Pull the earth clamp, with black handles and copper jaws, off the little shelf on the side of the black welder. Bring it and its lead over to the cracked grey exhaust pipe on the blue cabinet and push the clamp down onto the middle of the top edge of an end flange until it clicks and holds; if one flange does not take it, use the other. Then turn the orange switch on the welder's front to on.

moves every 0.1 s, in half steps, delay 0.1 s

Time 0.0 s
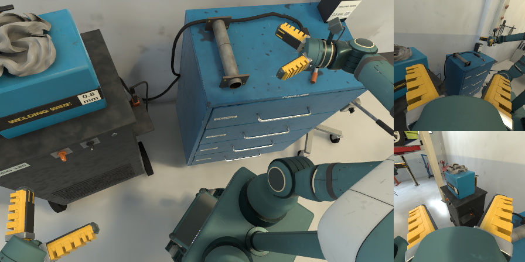C567 R562623359401510508507496600087e617594274 L455614263543507590590502457087e513594194

hold
R491510503501498498500
R476526509501496492497
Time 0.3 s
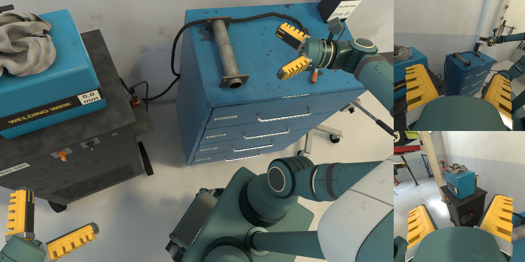C567 R561624359401511507506496600087e617594275 L455614263543507590590502457087e513594194

R459546516502494486500
R446560522502494482500
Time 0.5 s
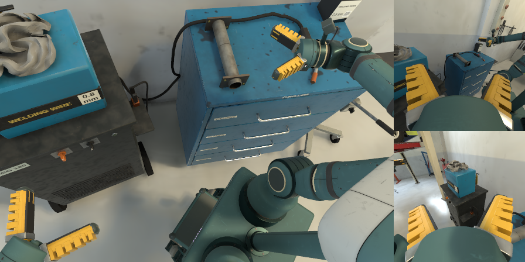C567 R557628360401515505504495600084e617593279 L455614263543507590590502457087e513594194

R439568524503492478500
R433574524504490476496
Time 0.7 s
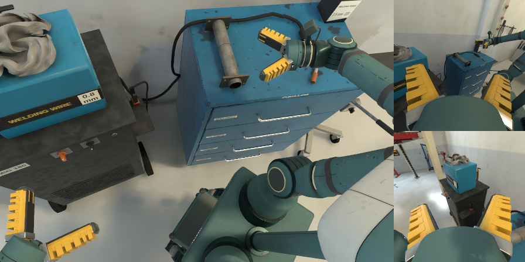C567 R551635363403523502501494600084e615591286 L455614263543507590590502457087e513594194

R431578526504490476500
R430578527504490476500
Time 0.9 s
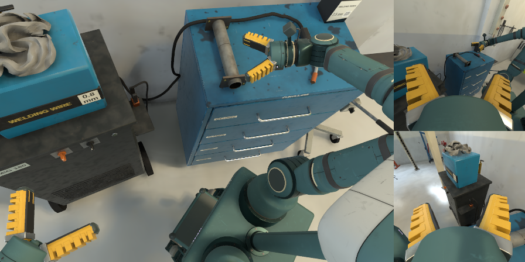C567 R543643366405531499496493600081e613591295 L455614263543507590590502457087e513594194

R428578527504490476500
R427580529504492474495
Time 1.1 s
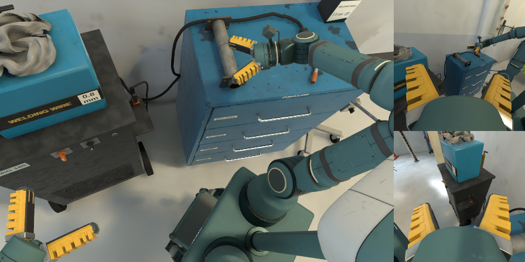C567 R535652369408539495491492599081e610591304 L455614263543507590590502457087e513594194

R430578527504492474500
R430578527504490476500
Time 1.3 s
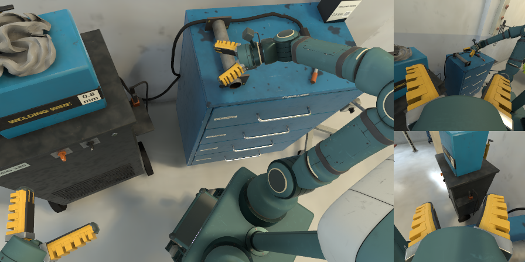C567 R528660372413548493487492599076e607592314 L455614263543507590590502457087e513594194

R430578527504490476500
R430580527504492476500
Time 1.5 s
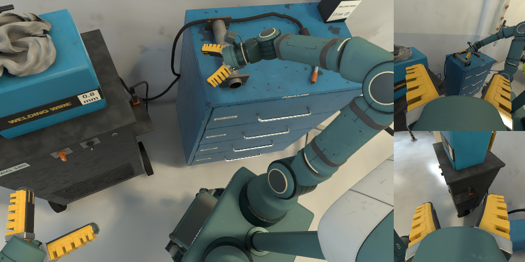C567 R521669375417555490482492598076e603594324 L455614263543507590590502457087e513594194

R427578529504492474500
R430576527504490474500
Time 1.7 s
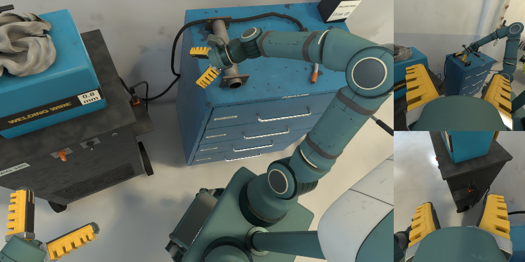C567 R511679378425565487477493597076e597597333 L455614263543507590590502457087e513594194

R430578527504490476500
R429578529504492476500
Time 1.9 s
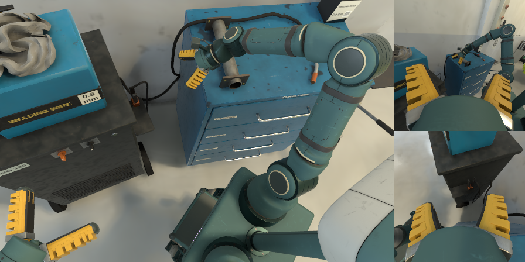C567 R505685380430570485474494596076e590602342 L455614263543507590590502457087e513594194

R429580529504492476500
R429578529504490476500
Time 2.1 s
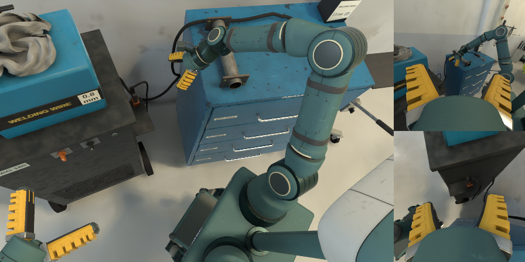C567 R498694383437576484470495595076e582607349 L455614263543507590590502457087e513594194

R430578527506490475500
R428578527506490475500
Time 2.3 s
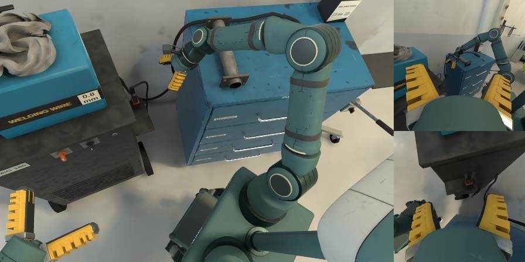C567 R490702386445581482465497594076e572613353 L455614263543507590590502457087e513594194

R431576526504492476500
R437570526504494480500
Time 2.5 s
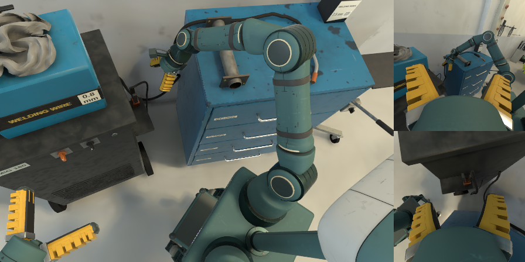C567 R481712390454587481461499592076e561619356 L455614263543507590590502457087e513594194

R446560522502496486500
R458548518502498494500
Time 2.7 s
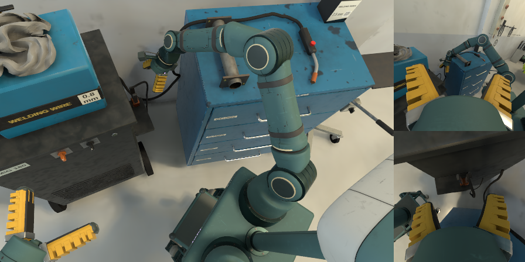C567 R477717391458589481460500592076e552626358 L455614263543507590590502457087e513594194

R475528511
R490510505
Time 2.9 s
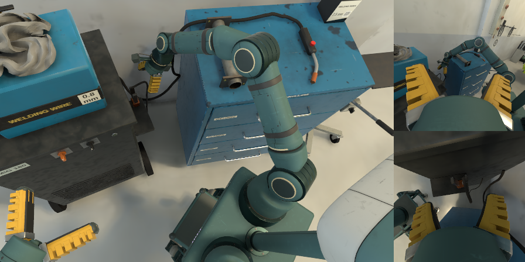C567 R474721393459589481460500591076e549630359 L455614263543507590590502457087e513594194

hold
hold
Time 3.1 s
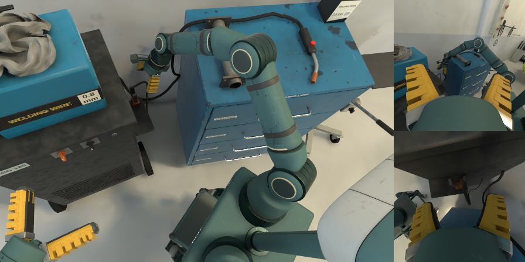C567 R473721393458589482460500592076e548630359 L455614263543507590590502457087e513594194

R500504500
R487518494
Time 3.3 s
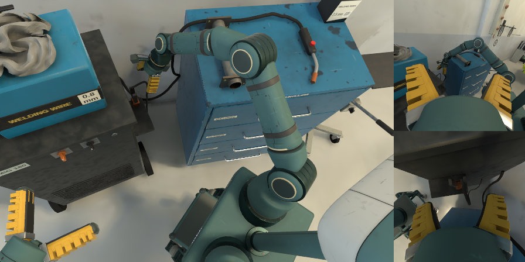C567 R473721393458589482460500592076e548630359 L455614263543507590590502457087e513594194

R475532486
R466542482
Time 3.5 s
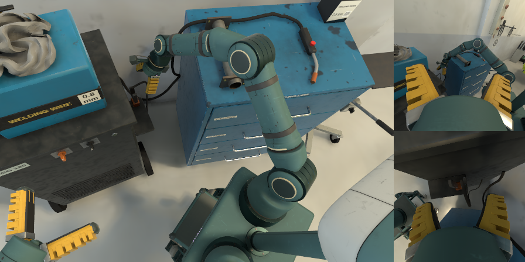C567 R470725391458589482460500592076e546632359 L455614263543507590590502457087e513594194

R464546482
R466550482
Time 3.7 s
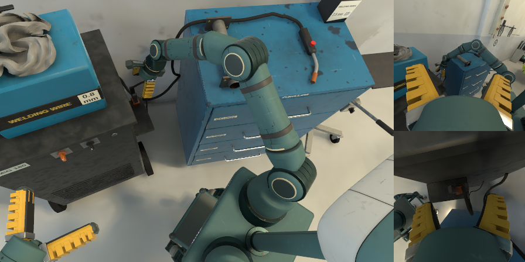C567 R467729390458589482460500592076e543636359 L455614263543507590590502457087e513594194

R468550483
R475542487
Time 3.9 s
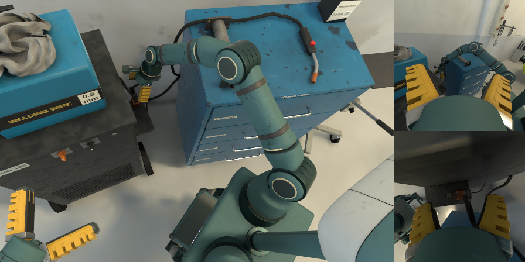C567 R463735388458589482460500592076e539640359 L455614263543507590590502457087e513594194

R482534492
R491520497
